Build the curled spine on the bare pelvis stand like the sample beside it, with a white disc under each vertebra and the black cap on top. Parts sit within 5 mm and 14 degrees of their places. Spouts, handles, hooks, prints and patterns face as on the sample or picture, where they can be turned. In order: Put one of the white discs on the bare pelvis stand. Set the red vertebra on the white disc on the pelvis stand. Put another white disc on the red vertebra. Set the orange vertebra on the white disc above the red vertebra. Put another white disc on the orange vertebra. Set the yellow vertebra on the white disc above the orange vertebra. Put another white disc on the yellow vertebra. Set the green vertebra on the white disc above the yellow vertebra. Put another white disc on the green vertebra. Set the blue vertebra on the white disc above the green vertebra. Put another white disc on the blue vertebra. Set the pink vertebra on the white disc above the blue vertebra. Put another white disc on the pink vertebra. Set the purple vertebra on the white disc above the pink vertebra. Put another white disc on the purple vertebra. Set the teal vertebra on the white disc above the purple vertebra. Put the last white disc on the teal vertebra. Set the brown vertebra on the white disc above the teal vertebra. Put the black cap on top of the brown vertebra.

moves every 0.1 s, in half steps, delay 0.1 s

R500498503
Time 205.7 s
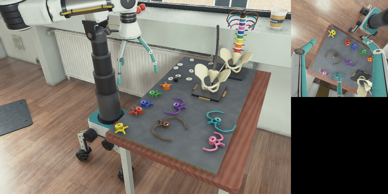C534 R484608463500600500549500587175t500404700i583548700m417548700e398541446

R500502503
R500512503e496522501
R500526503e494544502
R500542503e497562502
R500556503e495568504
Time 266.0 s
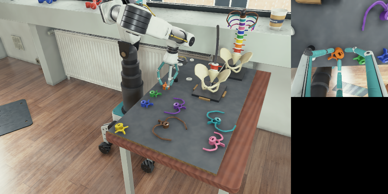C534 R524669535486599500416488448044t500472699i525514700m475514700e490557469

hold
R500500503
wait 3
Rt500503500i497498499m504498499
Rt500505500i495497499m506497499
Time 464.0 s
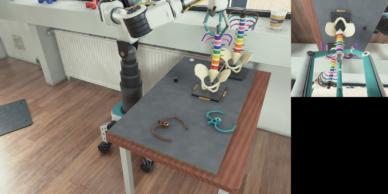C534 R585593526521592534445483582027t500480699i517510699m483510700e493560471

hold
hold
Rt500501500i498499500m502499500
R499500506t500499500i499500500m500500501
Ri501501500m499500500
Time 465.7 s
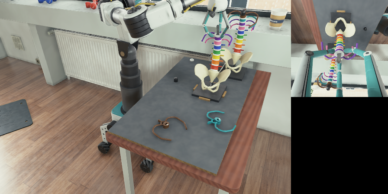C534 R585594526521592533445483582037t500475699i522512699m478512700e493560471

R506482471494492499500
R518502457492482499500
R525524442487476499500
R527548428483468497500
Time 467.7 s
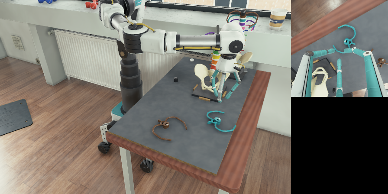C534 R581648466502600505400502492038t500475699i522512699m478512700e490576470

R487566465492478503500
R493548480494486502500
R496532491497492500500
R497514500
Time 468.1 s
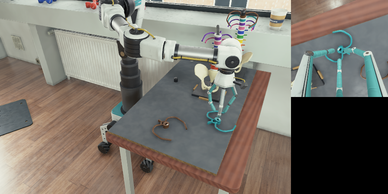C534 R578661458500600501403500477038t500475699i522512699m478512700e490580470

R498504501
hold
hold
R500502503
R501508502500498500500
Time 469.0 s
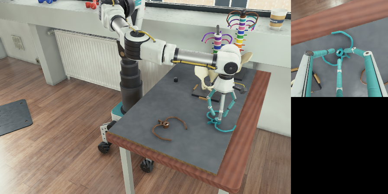C534 R578666457500600501403500474038t500475699i522512699m478512700e490582471

R500518503
R500510503
hold
hold
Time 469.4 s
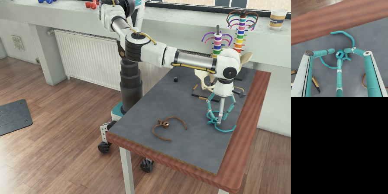C534 R578670457500600501403500474038t500475699i522512699m478512700e491584471

hold
Rt500503500i498499500m503498500
Rt500505500i496498500m505497500
Rt500505500i496498500m505497500
Rt500505500i496498500m505497499
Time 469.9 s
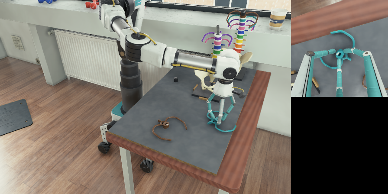C534 R578670457500600501403500474031t500479699i520511699m481510700e491584471

Rt500505500i500501500m501500499
R500498503t500505500i500501500
Rt500502499i494497498m507497498
Rt500505498i488492496m513493496
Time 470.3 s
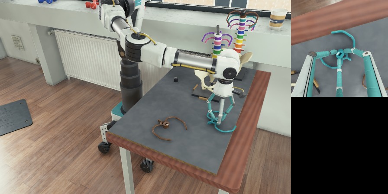C534 R578670457500600500403500474028t500484700i520512700m481511700e491584471

Rt500509496i483490494m517490494
Ri484492495m516492495
hold
hold
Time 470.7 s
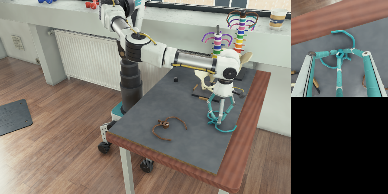C534 R578670457500600500403500474025t500484698i519510699m483509699e491584471

R498488504m515493495e502490499
R498474504
R499450506500504500500
R500430510502510499500
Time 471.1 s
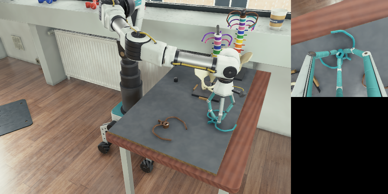C534 R578668457500600500403500474025t500484698i519510699m483509699e490583471

R499420518503520498500
R496418525506530498500
R495420531508538497500
R496420535510542497500
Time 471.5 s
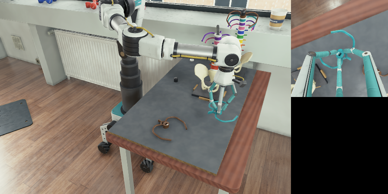C534 R578656460501600503401502487025t500484698i519510699m483509699e489578469

R497422537510546497500
R496424538512546499500
R496426538512548499500
R497428540512546499500
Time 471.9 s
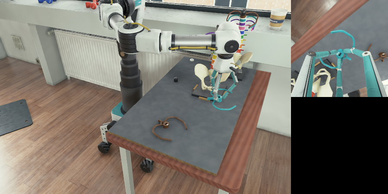C534 R578643466505600508401504513025t500484698i519510699m483509699e486574468

R496428538513546501500
R496428538513546501500t500508498i484493495
R496430538514546502500
R497432540514546502500
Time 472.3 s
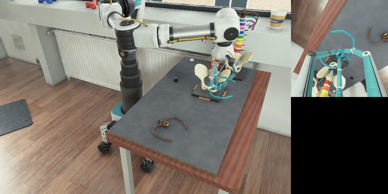C534 R578631473508599513408502540025t500484698i518510699m483509699e484571467

R498432538514546502500
R497434540514546502500
R496434538514546505500
R496432538515546504500
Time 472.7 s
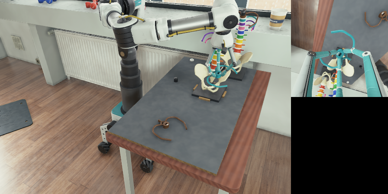C534 R578620479511598519422497563025t500484698i518510699m483509699e482568467

R497432540516544505500
R497434540516544505500
R497434540515544507500
R497434540516544508500
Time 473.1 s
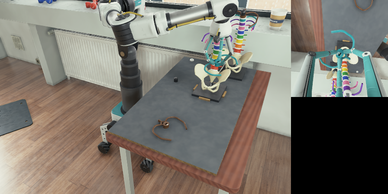C534 R577609486514596524442488581025t500484699i517511699m484509699e482565467

R497436540516544508500
R497436540518544507500
R498436538518544507500
R498436541519544509500i485491495
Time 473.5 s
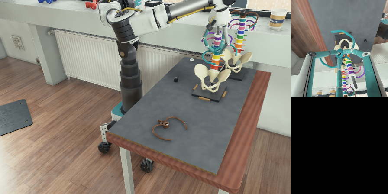C534 R577599492517594529465478591025t500484699i517511699m484509699e482562467

R498438541518544511500
R499438543518544511500e500476503
R498438544518542511500
R498440544518542511500
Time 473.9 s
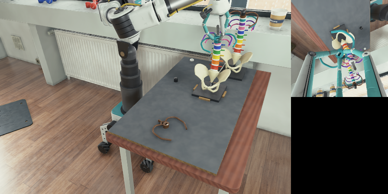C534 R577588499520592534491467594024t500483699i517511699m484509699e482559467

R499440546518542511500i486490495m515494495
R501442546519542513500
R501446546519540513500
R502454543518536511500m513493496
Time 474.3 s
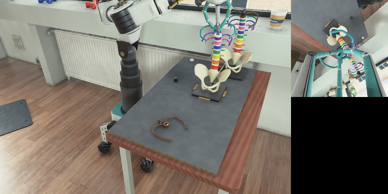C534 R578578507523589539517457589024t500483699i518510699m484510699e482555468

R502466540515532511500
R504476536513526508500
R506492535509518506500
R509506533508512504500
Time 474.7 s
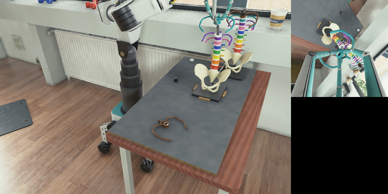C534 R578573513525587543535451580024t500483699i518510699m484509699e483552469

R507514527
R507516520501504502500
R504510512
hold
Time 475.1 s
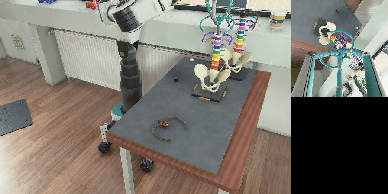C534 R580575517525586544539449577024t500483699i518510699m484509699e484554469

hold
Rm512492496
hold
hold
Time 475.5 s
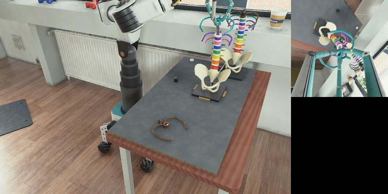C534 R580576517525586543540450577024t500483699i518510699m484509699e484554469

R499500506504502502500
R500504507508506501500
R503508508
R503510508506504501500
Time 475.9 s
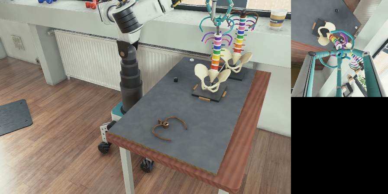C534 R580576518526585545541448575024t500483699i518510699m484509699e484554469

R503510510
R504510512
R504512512
R505514514
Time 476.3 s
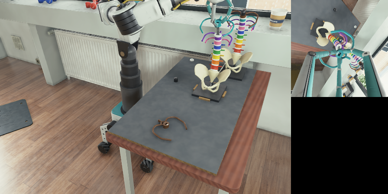C534 R581578519526585547542447573024t500483699i518510699m484509699e484556468

R507520517496500501500
R508526521492500503500
R512532526489500505500
R513536528486500508500
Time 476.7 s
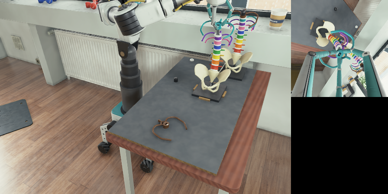C534 R582582521525586545543449575024t500483699i518510699m484509699e486557469

R512534526486500508500
R508528521488500507500
R505520516491500504500
R504514512494500505500
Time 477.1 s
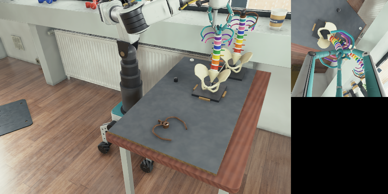C534 R584588524521590538545457578024t500483699i518510699m484509699e490556471

Rt501510497i486490495
R501502504498500501500
hold
hold
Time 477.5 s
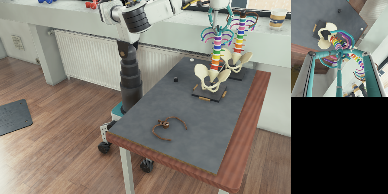C534 R585590525520591536545459579024t500483699i518510699m484509699e492556472

Rt500508497i490492496m509494497
R500498503t500503499i496497499m503498499
R498500504t500499500i501500500m499500500
Rt500499500i501501500m499501500
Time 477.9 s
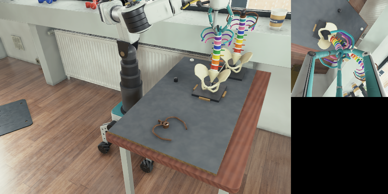C534 R585590525520591536545459579026t500482699i518510699m483509699e492556471

Rt500498500i501501500m498501500
Rt500498500i502501500m498501500
Rt500494500i505503500m495503500
Rt500493500m495503500
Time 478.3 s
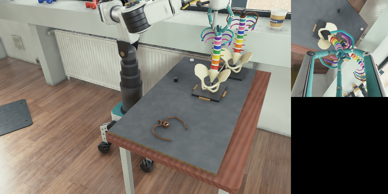C534 R584591525520591536545459579031t500479699i521512699m481511699e492556471

Ri502501500
hold
Rm500501500
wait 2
R497486500
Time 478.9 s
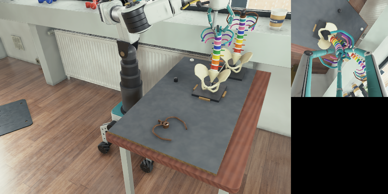C534 R584591525520591536545459579042t500473699i524513699m476514700e492556471

R492476499
R483462507497498500500
R472456523496494501500
R461454556490490503500
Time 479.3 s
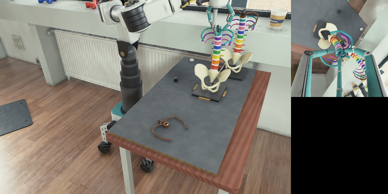C534 R584588525520591536545459579042t500473699i524513699m476514700e491554471

R451460585487486502500
R451476615481482501500
R455496632481480501500
R469522637481478501500
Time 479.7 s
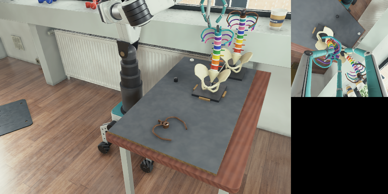C534 R576581536517594531540465585042t500473699i524513699m476514700e494549474

R479544637482478503500
R487564631485476503500e573492548
R492576625487478502500
R497584618487478502500
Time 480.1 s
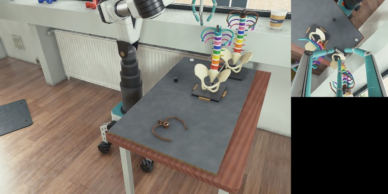C534 R572588558512597522529475593042t500473699i524513699m476514700e505545481

R498590613488480501500
R500596609488480501500
R504598606490480503500
R504600604490480503500
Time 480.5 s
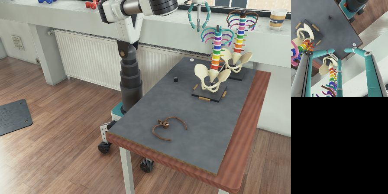C534 R571603577509598516517483597042t500473699i524513699m476514700e518546492

R507604604490480503500
R507604601491482502500
R506606600491482502500
R507606597491482502500
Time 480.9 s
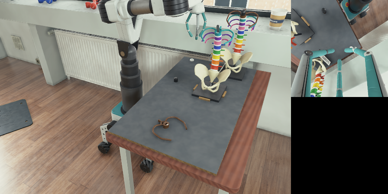C534 R572621594505599510506489599042t500473699i524513699m476514700e532552506

R508608596491482502500
R508608596491482502500
R509608593491482502500
R507604587492484503500
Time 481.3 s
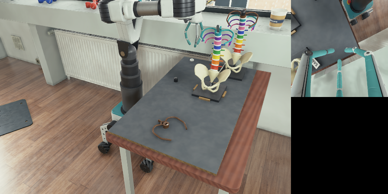C534 R574639610502600505495495600042t500473699i524513699m476514700e541560523

R507598577494486502500
R505584561494488502500
R503570545496490501500
R503550528
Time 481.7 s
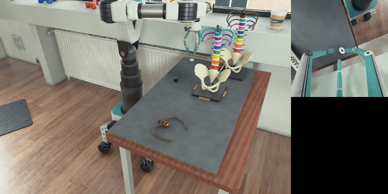C534 R575657623500600501487499599042t500473699i524513699m476514700e547569539

R501534514
R499518506
hold
hold
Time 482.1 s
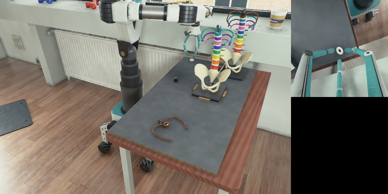C534 R575664626500600500484500599042t500473699i524513699m476514700e547573544

R498498501
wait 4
R499498498
hold
hold
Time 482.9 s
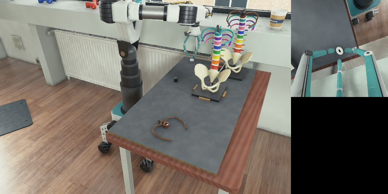C534 R575664626500600500484500599042t500473699i524513699m476514700e547574543

hold
hold
R498506501
R500514500
R501524502
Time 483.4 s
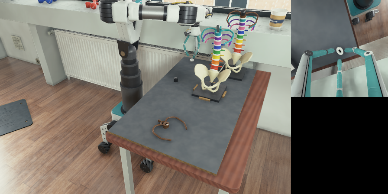C534 R575665626500600500484500599042t500473699i524513699m476514700e547574543

R501530502
R500530503
R498526501
R498518501
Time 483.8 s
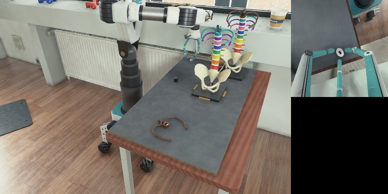C534 R576670626500600500484500599042t500473699i524513699m476514700e547576544

R498512501
hold
hold
hold
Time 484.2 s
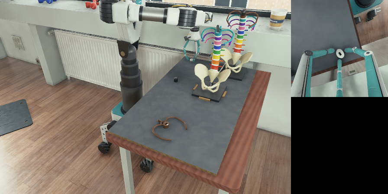C534 R576672626500600500484500599041t500473699i524513699m477514699e547578544

hold
Rt500501500i498499500m502499500
Rt500504500i496498500m504498500
Ri496498500
Rt500504501i496498500m504497500
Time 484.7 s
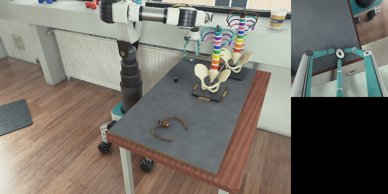C534 R576672626500600500484500599036t500476699i521512699m478513700e547578544

Rt500504501i496498500m504497500
Rt500504500i496498500m504497500
Rt500506500i496498500m505497500
Rt500502500i499499500m502499500
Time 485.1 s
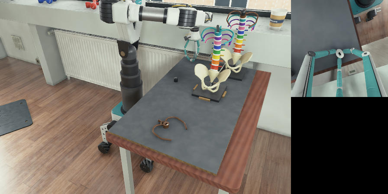C534 R576672626500600500484500599028t500480700i517510700m481510700e547578544

Rt500503499i496497499m505498499
Ri496497498m505498498
hold
hold
